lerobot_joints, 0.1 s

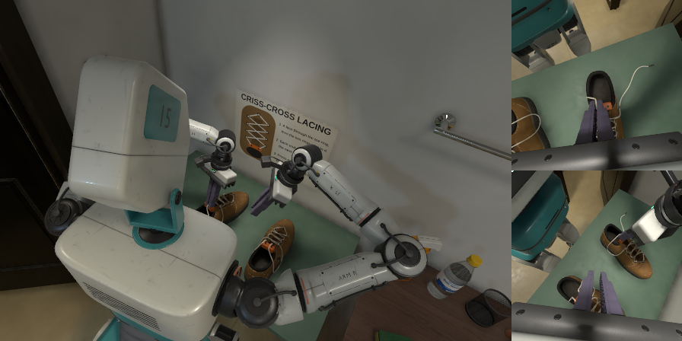R joints 113 55 -90 117 -53 82 139, 346 -125 248, -12 41 -91, 97 26 -1, 14. L joints 117 13 -116 93 -52 82 44, 382 57 140, -24 10 -97, 39 92 0, 4. Torso joints 300. Base. Camera -180 -269 924, 70 21 -68, 37 -92 9
{"right_j1.pos": 112.8, "right_j2.pos": 55.3, "right_j3.pos": -89.8, "right_j4.pos": 116.8, "right_j5.pos": -52.8, "right_j6.pos": 82.0, "right_j7.pos": 138.9, "right_grip.pos": 11, "left_j1.pos": 117.1, "left_j2.pos": 13.0, "left_j3.pos": -115.6, "left_j4.pos": 93.1, "left_j5.pos": -52.4, "left_j6.pos": 82.4, "left_j7.pos": 44.2, "left_grip.pos": 3, "t1.pos": 299.8, "forward.pos": 0.0, "left.pos": 0.0, "turn_left.pos": 0.0}

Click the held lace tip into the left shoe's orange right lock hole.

{"right_j1.pos": 112.8, "right_j2.pos": 55.3, "right_j3.pos": -89.8, "right_j4.pos": 116.8, "right_j5.pos": -52.8, "right_j6.pos": 82.0, "right_j7.pos": 138.9, "right_grip.pos": 11, "left_j1.pos": 117.4, "left_j2.pos": 13.2, "left_j3.pos": -115.3, "left_j4.pos": 93.1, "left_j5.pos": -52.2, "left_j6.pos": 82.7, "left_j7.pos": 44.2, "left_grip.pos": 0, "t1.pos": 300.0, "forward.pos": -0.1, "left.pos": 0.0, "turn_left.pos": 0.0}
